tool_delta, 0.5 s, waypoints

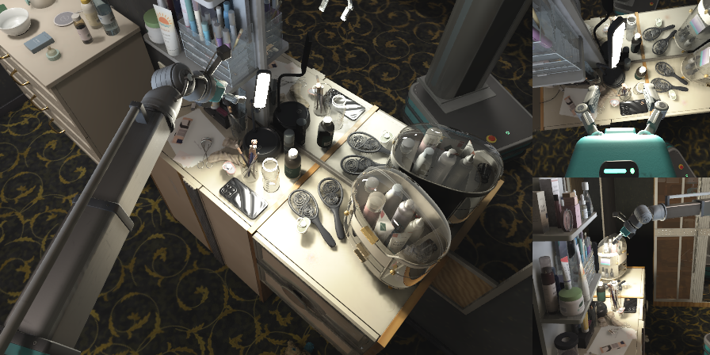R -110 726 698, 54 68 49, 68 0 -74, 60. Camera 1125, -3 85 53, 100 4 0

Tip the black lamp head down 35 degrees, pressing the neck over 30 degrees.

R448500549500502500500
